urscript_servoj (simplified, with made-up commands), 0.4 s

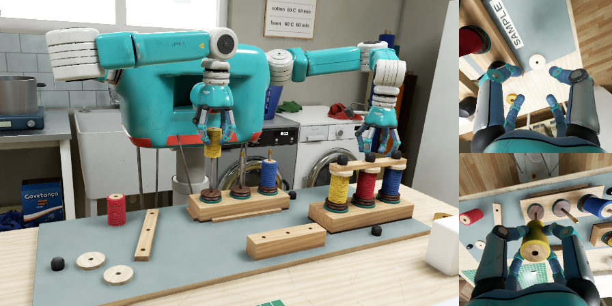R joints 89 35 -65 114 97 -96 62, 337 -53 207, -1 -1 -100, 81 59 -1, 33, tips 0 -23 122, 22 0 123, 0 23 122, -24 0 122. L joints 63 92 -63 116 -82 82 -120, 380 410 155, -1 -1 -100, -94 -35 1, 60, tips 0 37 123, 37 0 123, 0 -36 123, -37 0 123. Torso joints 486. Base. Camera 1123 -358 422, -88 39 -28, 39 92 5
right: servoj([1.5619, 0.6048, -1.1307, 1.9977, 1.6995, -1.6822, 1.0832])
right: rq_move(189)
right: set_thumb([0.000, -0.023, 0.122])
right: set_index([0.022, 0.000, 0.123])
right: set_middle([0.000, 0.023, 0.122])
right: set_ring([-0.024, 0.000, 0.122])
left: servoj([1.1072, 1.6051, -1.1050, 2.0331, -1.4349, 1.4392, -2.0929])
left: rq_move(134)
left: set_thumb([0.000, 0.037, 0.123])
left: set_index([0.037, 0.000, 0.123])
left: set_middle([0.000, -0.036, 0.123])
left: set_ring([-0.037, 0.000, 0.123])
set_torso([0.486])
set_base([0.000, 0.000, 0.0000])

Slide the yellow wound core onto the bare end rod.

right: servoj([1.5505, 0.6014, -1.1416, 2.0032, 1.6837, -1.6740, 1.0858])
right: rq_move(219)
right: set_thumb([0.000, -0.009, 0.115])
right: set_index([0.000, 0.000, 0.112])
right: set_middle([0.000, 0.003, 0.112])
right: set_ring([-0.003, 0.000, 0.112])
left: set_thumb([0.000, 0.036, 0.124])
left: set_index([0.036, 0.000, 0.123])
left: set_middle([0.000, -0.037, 0.123])
set_base([0.000, 0.000, -0.0001])
